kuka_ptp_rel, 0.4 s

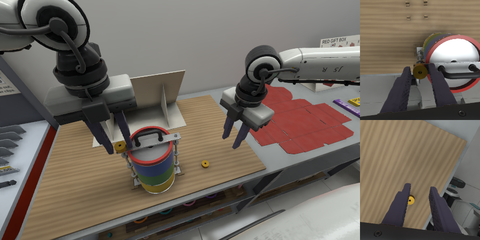R joints 116 68 -117 125 -84 83 -47, 365 -296 140, 0 0 -100, -98 -19 0, 36. L joints 117 19 -101 101 -65 83 80, 397 34 235, 0 0 -100, 3 -100 0, 34. Torso joints 362. Base. Head -21 45. Camera 146 -29 533, 66 -25 -71, -36 -93 0

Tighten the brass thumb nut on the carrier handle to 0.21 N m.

L: PTP_REL {A1 5.50, A2 -1.38, A3 -6.38, A4 0.03, A5 4.76, A6 -5.01, A7 42.41}
